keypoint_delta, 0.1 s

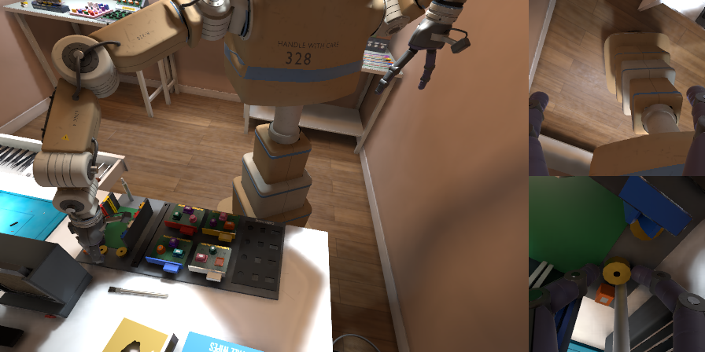R -376 661 309, -14 99 -4, 37 1 -93, 29, tips 0 -24 146, 0 21 147. L 381 251 589, 0 100 0, -93 0 -38, 126, tips 0 75 146, 0 -74 147. Base. Camera 689, 8 72 69, 99 -11 0

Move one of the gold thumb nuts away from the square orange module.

R500503500508501480495500514t500505500i500495500 L500500500 B500500500
